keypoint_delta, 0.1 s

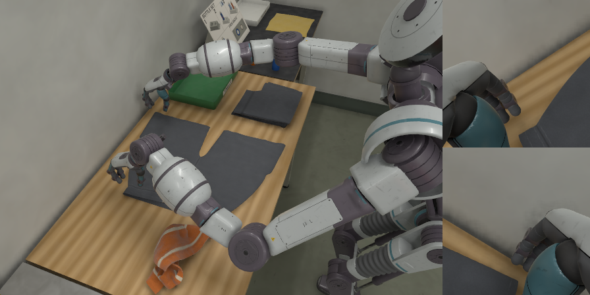R -291 1055 1348, 0 100 0, -93 0 36, 53, tips 22 21 153, 30 95 155, 6 95 154. L -338 1055 911, 0 100 1, 93 1 -36, 58, tips 21 -19 154, 30 -98 155, 6 -97 155. Base. Camera 1136, 0 70 71, 100 0 0

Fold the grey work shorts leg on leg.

R493522502494500504502500501t500500500i500500500m500499500 L497522505504500498496500502t500500500i500500500m500501500 B500500500
